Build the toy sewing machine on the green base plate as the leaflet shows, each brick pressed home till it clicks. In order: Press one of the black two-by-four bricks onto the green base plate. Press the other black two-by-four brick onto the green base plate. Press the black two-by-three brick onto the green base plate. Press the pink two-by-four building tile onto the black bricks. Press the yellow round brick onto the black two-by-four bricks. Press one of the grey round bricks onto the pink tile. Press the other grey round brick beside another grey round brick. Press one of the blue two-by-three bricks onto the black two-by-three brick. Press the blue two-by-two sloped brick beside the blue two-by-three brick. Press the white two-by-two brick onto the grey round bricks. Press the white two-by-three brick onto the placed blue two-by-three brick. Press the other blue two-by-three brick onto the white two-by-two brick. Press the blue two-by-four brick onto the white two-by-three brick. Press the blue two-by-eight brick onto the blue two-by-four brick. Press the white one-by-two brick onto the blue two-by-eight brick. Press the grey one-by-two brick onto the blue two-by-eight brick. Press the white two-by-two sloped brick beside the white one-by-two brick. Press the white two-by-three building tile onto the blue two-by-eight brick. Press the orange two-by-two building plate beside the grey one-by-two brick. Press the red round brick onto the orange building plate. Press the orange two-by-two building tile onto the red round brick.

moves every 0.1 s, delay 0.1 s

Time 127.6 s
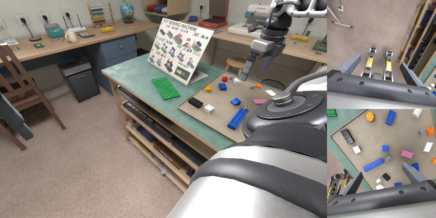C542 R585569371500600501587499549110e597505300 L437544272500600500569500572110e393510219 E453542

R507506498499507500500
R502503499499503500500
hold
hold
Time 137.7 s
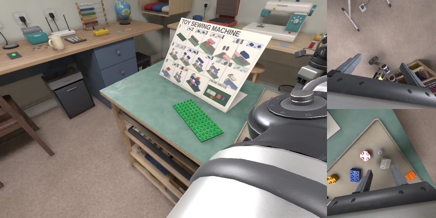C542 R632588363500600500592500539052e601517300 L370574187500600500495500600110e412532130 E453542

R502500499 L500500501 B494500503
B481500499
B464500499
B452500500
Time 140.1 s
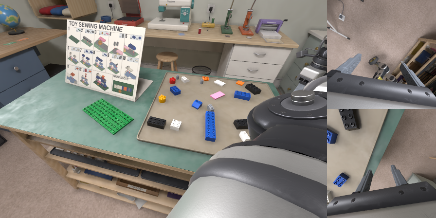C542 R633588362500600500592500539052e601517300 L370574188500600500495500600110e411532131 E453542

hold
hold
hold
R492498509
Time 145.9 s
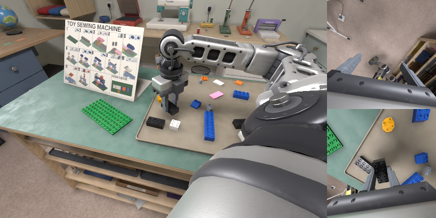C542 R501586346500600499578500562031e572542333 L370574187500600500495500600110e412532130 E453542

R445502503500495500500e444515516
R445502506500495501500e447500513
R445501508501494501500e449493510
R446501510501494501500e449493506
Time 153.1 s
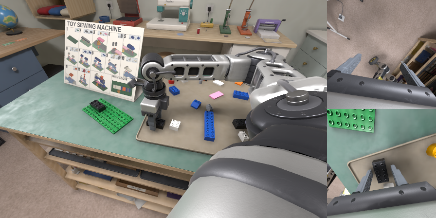C542 R492598339500600500531500595051e564545337 L370574187500600500495500600110e412532130 E453542

R500500500500500500490
R500500500500500500490
R500500500500500500490
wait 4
R499487500
R495473501
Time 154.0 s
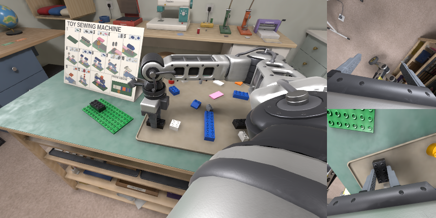C542 R492598339500600500531500595031e564545337 L370574187500600500495500600110e412532130 E453542

R481467505500502500500
R466471509500504500500
R453481511500508500500
R447491513500511500500
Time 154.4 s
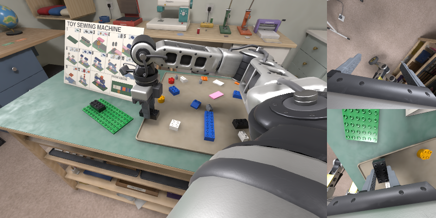C542 R484586341500600500534500594031e555545340 L370574187500600500495500600110e412532130 E453542

R445498513500512500500e445499506
R446500514501512500500e447494502
R446501514501512501500e448494498
R448504513501512501500
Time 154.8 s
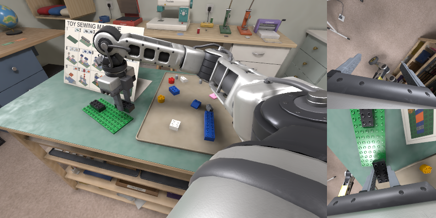C542 R461584346501600499549500587031e531545343 L370574187500600500495500600110e412532130 E453542

R460510510501510501500
R474515507501506500500
R488515504501503501500
R496512502
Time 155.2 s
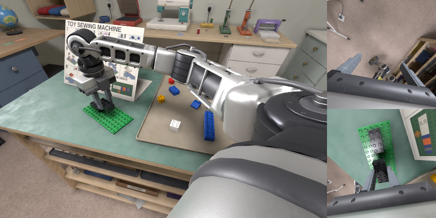C542 R444588351501600500561500579031e514545340 L370574187500600500495500600110e412532130 E453542

R500507501
hold
R500501500
hold
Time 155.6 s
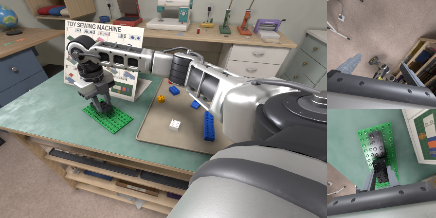C542 R443591351500600500562500579031e514546340 L370574187500600500495500600110e412532130 E453542

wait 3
R501500502
R502501503
R501503503
R500506501
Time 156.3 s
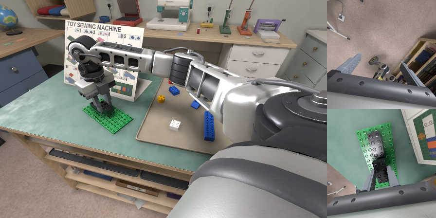C542 R443591352500600500562500579031e514546340 L370574187500600500495500600110e412532130 E453542

R500509500
R500510500
R500509500
R499508500
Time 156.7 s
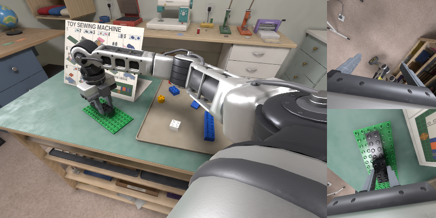C542 R443595352500600500562500579031e514548340 L370574187500600500495500600110e412532130 E453542

R499506500
R500504500
R500504500
R500506501
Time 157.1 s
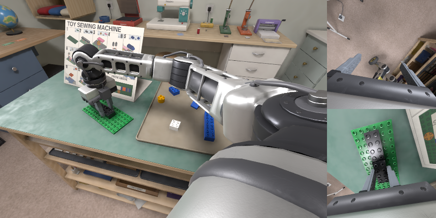C542 R443597352500600500562500579031e514549340 L370574187500600500495500600110e412532130 E453542

R500509500
R500512500
R500515500
R500518500
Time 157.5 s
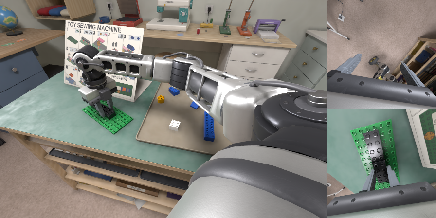C542 R443598353499600500562500579031e514549340 L370574187500600500495500600110e412532131 E453542

R500516500499500499500
hold
hold
R500508500
R500502500499500499515
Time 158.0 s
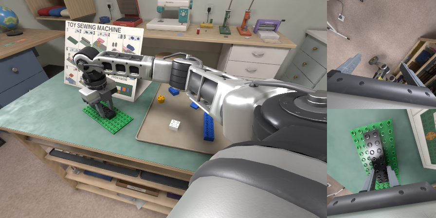C542 R443598353499600500562500579031e514549340 L370574187500600500495500600110e412532131 E453542

R500501500499500499512
R500499500500500500500
hold
R500497500
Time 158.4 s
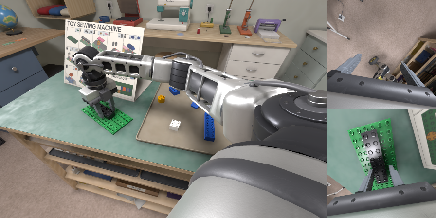C542 R443598352500600500562500579043e514549339 L370574187500600500495500600110e412532130 E453542

R501487500
R505476500
R520471498500499500500
R536474496500497500500
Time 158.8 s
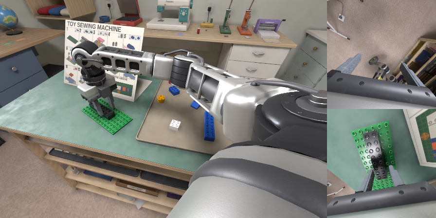C542 R444593352500600500562500579043e515547340 L370574187500600500495500600110e412532130 E453542

R547482495500494500500
R552491494499492500500
R554498493499491499500
R555500493499491499504
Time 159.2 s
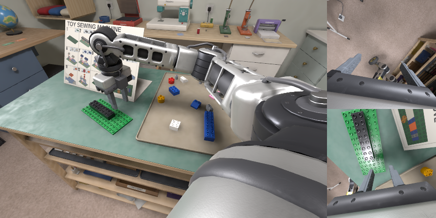C542 R462585350499600500556500583043e533545343 L370574187500600500495500600110e412532130 E453542

R554501493500491499500
R554501493500491500500
R555501493499491500500
R555501493499491499500
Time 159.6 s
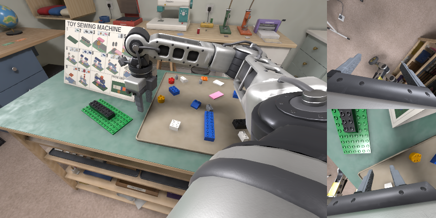C542 R485585347500600501544500590047e556542340 L370574187500600500495500600110e412532130 E453542

R554501493499491499500
R553500493500491500500
R554500494500491500500
R554500493499491499500
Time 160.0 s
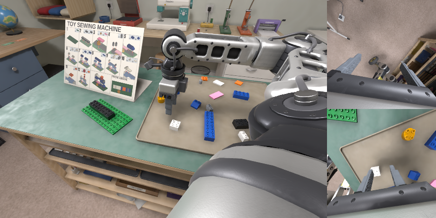C542 R508585344500600500532500595047e579533329 L370574187500600500495500600110e412532130 E453542

R554501493499491499500e538472456
R553501494500491500500e535474451
R553500494500491500500e530476449
R554500494500491500500e523480449
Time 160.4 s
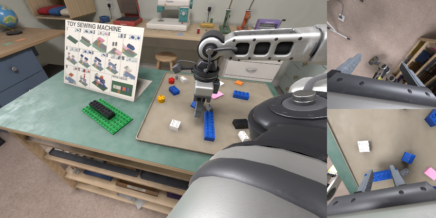C542 R531585341500600500519500598047e596520310 L370574187500600500495500600110e412532130 E453542

R554501493500491500500
R554501493500491500500
R552504494500491499500
R548507495499491499500
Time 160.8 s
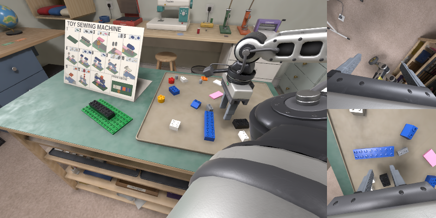C542 R554586338499600500506500600047e604513288 L370574187500600500495500600110e412532130 E453542

R535512496499493499500
R521515497500495500500
R509512499
R503506500
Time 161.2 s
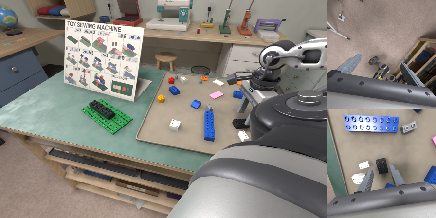C542 R569590336500600500495500600047e605511278 L370574187500600500495500600110e412532130 E453542

hold
hold
hold
R498505501e501505503
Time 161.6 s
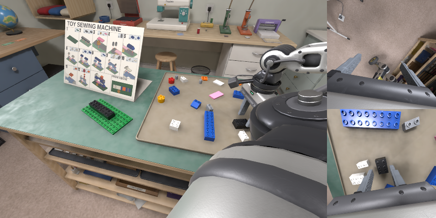C542 R570592336500600500495500600047e605511278 L370574187500600500495500600110e412532130 E453542

R497511502
R498515502
R499514501
R500509500
